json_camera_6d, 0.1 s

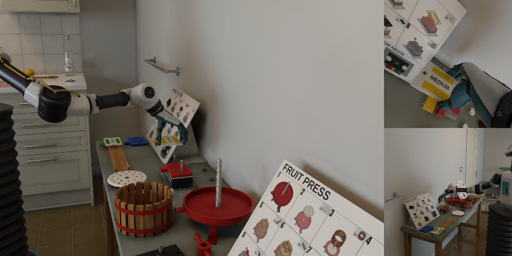R -84 51 1487, -2 96 28, 95 -7 30, 76, tips 15 2 125, 21 93 126, 4 92 126, -12 92 121, -28 90 109. Base. Camera 596, 1 -96 -27
{"arm": {"position": [-0.084, 0.051, 1.487], "rotation": [-0.303, -0.271, 0.914, 0.953, -0.069, 0.296], "gripper": 0.076, "thumb": [0.015, 0.002, 0.125], "index": [0.021, 0.093, 0.126], "middle": [0.004, 0.092, 0.126], "ring": [-0.012, 0.092, 0.121], "little": [-0.028, 0.090, 0.109]}, "base": [0.000, 0.000, 0.000]}

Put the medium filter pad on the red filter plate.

{"arm": {"position": [-0.045, 0.054, 1.449], "rotation": [-0.302, -0.269, 0.915, 0.953, -0.074, 0.293], "gripper": 0.061, "thumb": [0.015, 0.013, 0.125], "index": [0.021, 0.091, 0.127], "middle": [0.004, 0.086, 0.125], "ring": [-0.012, 0.090, 0.122], "little": [-0.028, 0.090, 0.109]}, "base": [0.000, 0.000, 0.000]}
